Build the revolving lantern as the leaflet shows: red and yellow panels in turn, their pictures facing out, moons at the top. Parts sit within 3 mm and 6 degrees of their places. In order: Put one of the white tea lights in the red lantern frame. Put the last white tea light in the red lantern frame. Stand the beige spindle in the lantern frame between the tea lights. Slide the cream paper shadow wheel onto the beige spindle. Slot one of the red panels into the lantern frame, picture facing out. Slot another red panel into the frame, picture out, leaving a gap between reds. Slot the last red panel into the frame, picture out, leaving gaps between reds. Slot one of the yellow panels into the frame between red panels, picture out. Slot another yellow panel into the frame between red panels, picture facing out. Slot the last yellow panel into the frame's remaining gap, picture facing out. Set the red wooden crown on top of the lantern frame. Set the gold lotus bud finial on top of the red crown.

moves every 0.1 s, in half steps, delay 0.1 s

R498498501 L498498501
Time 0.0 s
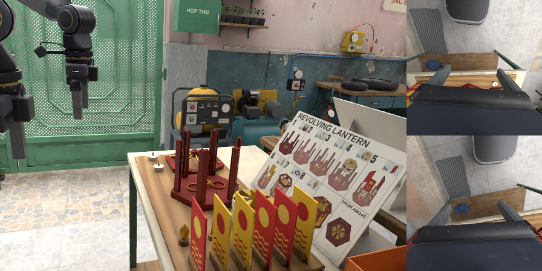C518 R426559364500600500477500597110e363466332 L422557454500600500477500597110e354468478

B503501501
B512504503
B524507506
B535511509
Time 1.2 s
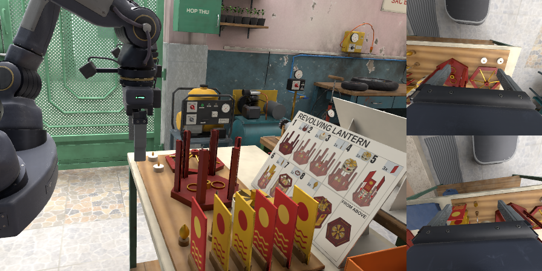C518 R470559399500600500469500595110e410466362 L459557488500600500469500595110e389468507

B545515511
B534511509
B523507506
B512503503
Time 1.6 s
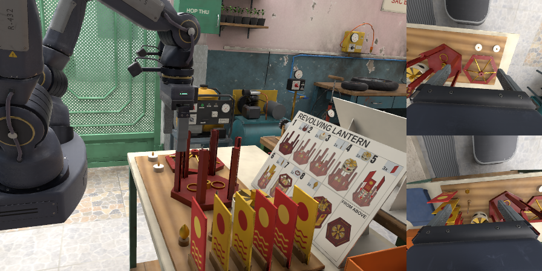C518 R489559416500600500466500594110e428466376 L474557505500600500466500594110e402468520

hold
hold
hold
hold
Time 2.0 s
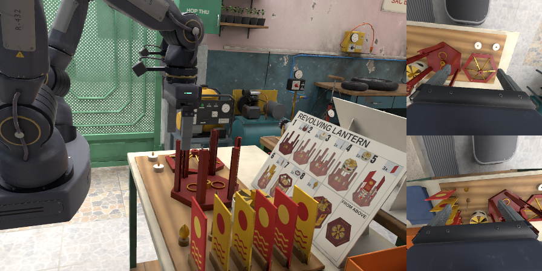C518 R490558417500600500466500594110e431466378 L475557505500600500466500594110e404468522

hold
hold
hold
L496488502
L495480504500502500460
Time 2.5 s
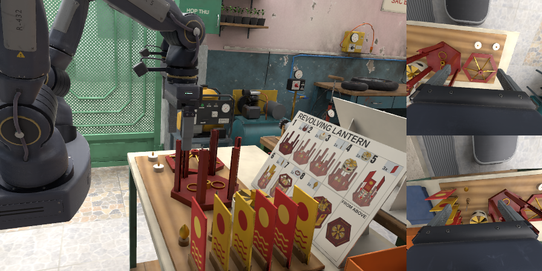C518 R490559417500600500466500594110e432466378 L475557506500600500466500594110e405468522

L490486513500508500460
L482504523500516500460
L472534536500524500500
L466560547500530500460
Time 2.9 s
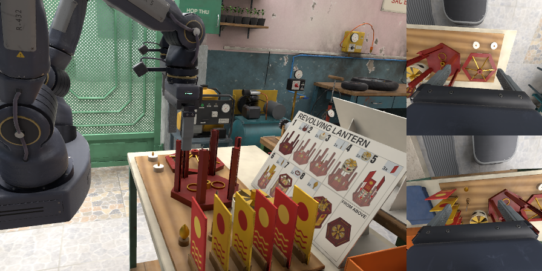C518 R490559417500600500466500594110e432466378 L474555508500600500471500596102e402467523

L461576556500534500466
L458582559499536498500
L457590557499536498500
L462594553500534500500
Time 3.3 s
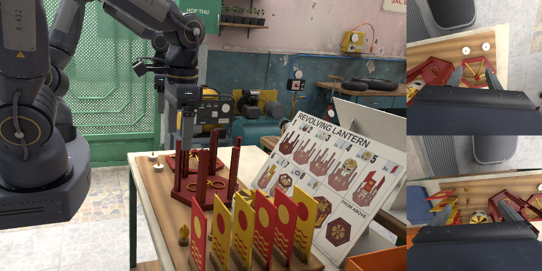C518 R490559417500600500466500594110e432466378 L467568518500600500492500600054e401469528

L467600545502528499500
L473602533502522499500
L481596521500514500500
L490582513500508500500
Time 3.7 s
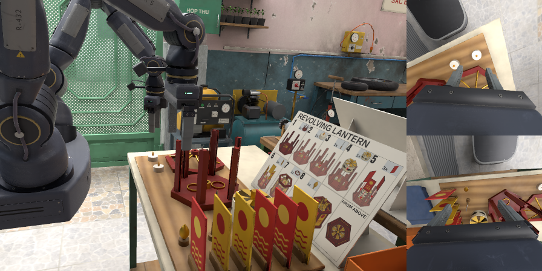C518 R490559417500600500466500594110e432466378 L459592529500600500517500599054e408474534

L494562507
L496538502
L497514499
L497504499
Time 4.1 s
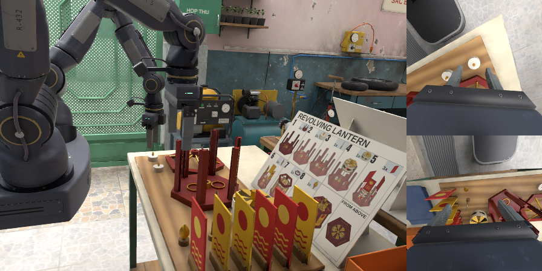C518 R490559417500600500466500594110e432466378 L458606531500600500520500598054e417480536

hold
hold
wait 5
L500508500
L502522499
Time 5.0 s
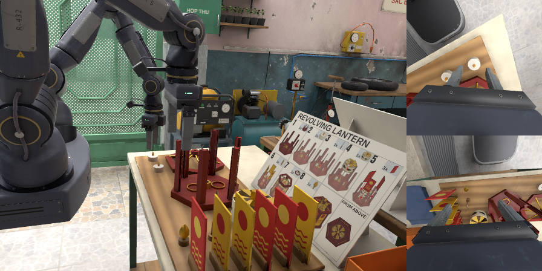C518 R490559417500600500466500594110e432466378 L458606531500600500520500598054e418480536

L501540497
L501548497
L499542498
L497530499
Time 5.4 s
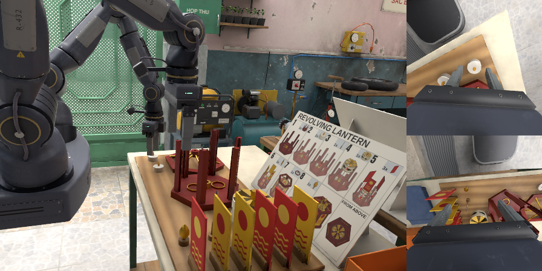C518 R490559417500600500466500594110e432466378 L459614531500600500520500598054e424485536

L497516499
hold
hold
L498498501500502500460
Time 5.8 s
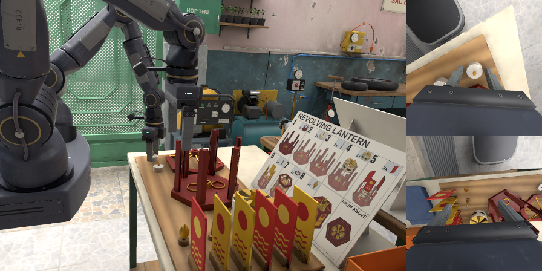C518 R490559417500600500466500594110e432466378 L459618531500600500520500598054e427488536

L498498501500502500460
L498500501500500500460
hold
L499498498500500500460
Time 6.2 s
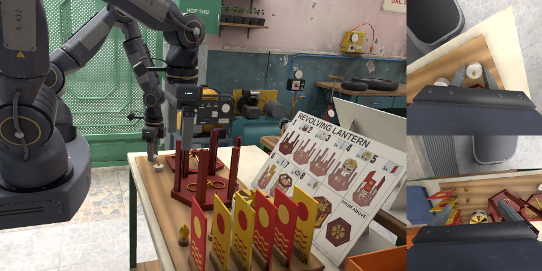C518 R490559417500600500466500594110e432466378 L458618531500600500521500598037e427488537

hold
hold
L498500501
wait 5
L497484499
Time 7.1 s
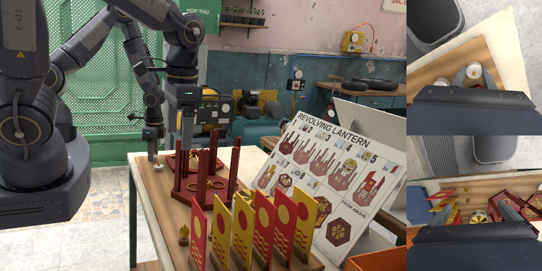C518 R490559417500600500466500594110e432466378 L459618531500600500521500598037e427488537

L498466501
L500436500
L499410498
L504390490
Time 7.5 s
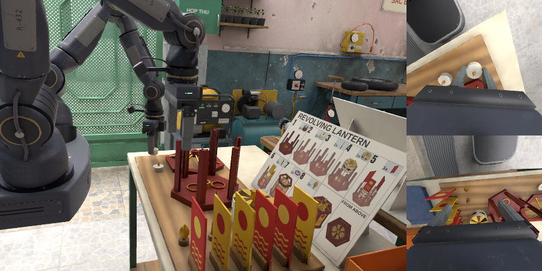C518 R490559417500600500466500594110e432466378 L459609531500600500521500598037e422483536

L512382477
L527390456500502500500
L541406437
L555428420500504500500
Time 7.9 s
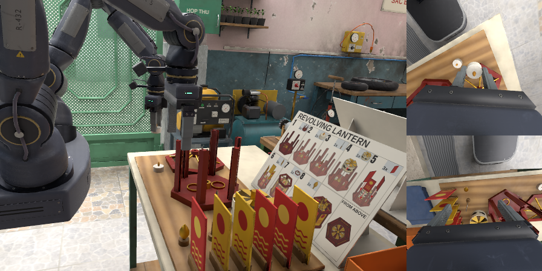C518 R490559417500600500466500594110e432466378 L463585524500600500522500598037e407473532

L563444408
L563460404500504500500
L565466401500504500500
L566466400500504500500
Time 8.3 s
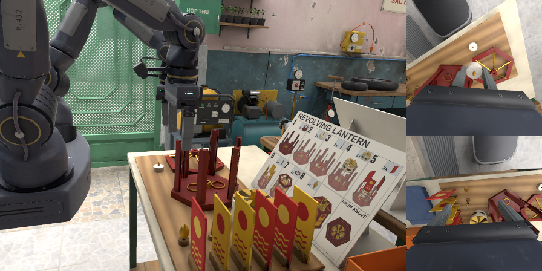C518 R490559417500600500466500594110e432466378 L476574505500600500524500597037e412472525

L566466400499504498500
L567472398499504498500
L565482403499504498500
L561510409500504500500
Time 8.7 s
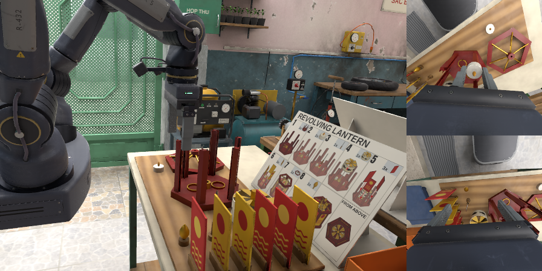C518 R490559417500600500466500594110e432466378 L489568486500600500527500596037e424475515

L550544424
L535582448499502498500
L518606475
L505622491
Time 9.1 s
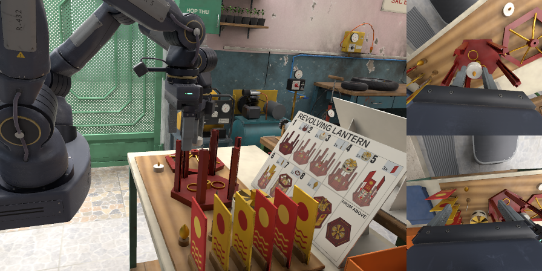C518 R490559417500600500466500594110e432466378 L500580469500600501529500596037e438484504

L500620500
L497604503e540552498
L497582503e532544499
L496552502
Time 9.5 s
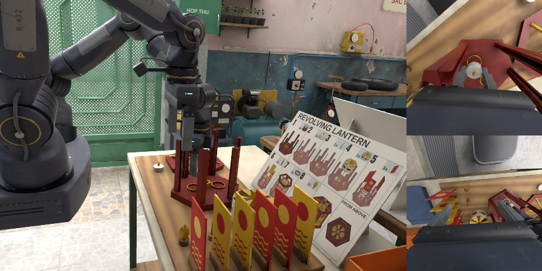C518 R490559417500600500466500594110e432466378 L501601468500600500529500596037e447495501

L496530502
L496512502
hold
hold
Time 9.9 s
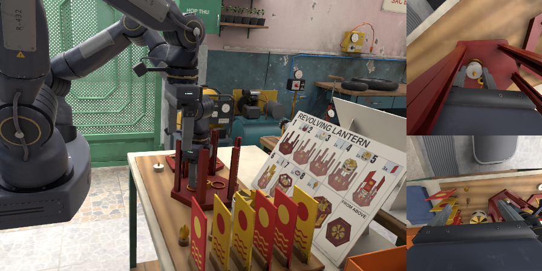C518 R490559417500600500466500594110e432466378 L501609468500600500529500596037e450499500

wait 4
L499506503498502501500
L499514503
L499518503
L498516501
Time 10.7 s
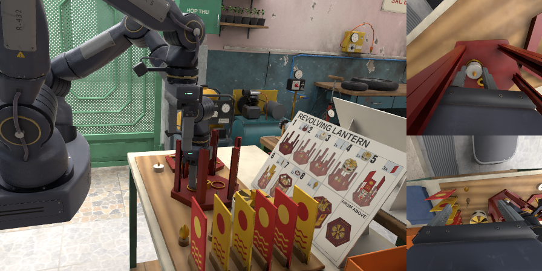C518 R490559417500600500466500594110e432466378 L501611469500600499529501596037e451500501

L498510501
hold
hold
R498486501 L498502501500500500511
R500474500500504500460 L498500501
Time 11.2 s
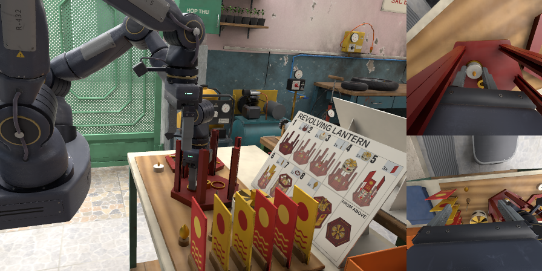C518 R490559417500600500466500594110e432466378 L501613469500600500530500596037e452502500

R504464500500512500460 L498488501
R511466500500524500460 L498470501
R520486500500540500500 L497438499
R528512499500556500460 L496412502
